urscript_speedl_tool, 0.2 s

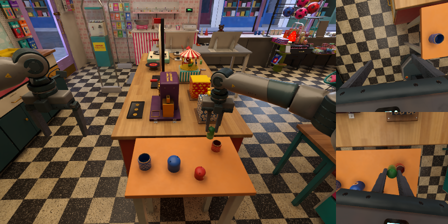R 209 504 569, 0 100 1, 99 0 -15, 32. L -375 400 431, 0 100 0, 100 0 0, 128. Base. Camera 630, 0 58 82, 100 0 0

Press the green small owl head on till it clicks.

speedl(in_tool([-0.021, 0.084, 0.000, 0.00, 0.00, 0.00]), a=5) # right
rq_move(213) # right
speedl(in_tool([0.000, 0.000, 0.000, 0.00, 0.00, 0.00]), a=5) # left
rq_move(0) # left
set_base([0.000, 0.000, 0.00])
